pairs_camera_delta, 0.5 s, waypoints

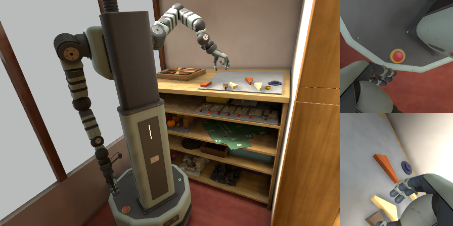R 304 -264 1085, 12 91 39, 99 -6 -15, 42, tips 12 12 105, 20 66 105, 6 66 105, -8 34 55. L -279 400 963, 52 62 -58, 12 -73 -68, 81, tips 13 10 103, 18 -89 104, 3 -90 105, -11 -90 102. Base. Camera 1144, -10 -91 -40

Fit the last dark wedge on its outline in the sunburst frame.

R: position x=+20 y=+54 z=-25 rotation rx=+0.5 ry=+6.7 rz=+2.9 grip=+1 thumb thumb_x=+0 thumb_y=+0 thumb_z=+0 index index_x=+0 index_y=+0 index_z=+0 middle middle_x=+0 middle_y=+0 middle_z=+0 ring ring_x=+0 ring_y=+0 ring_z=+0 | L: position x=+0 y=+0 z=+0 | base forward=+0 left=+0 turn_left=+0.0
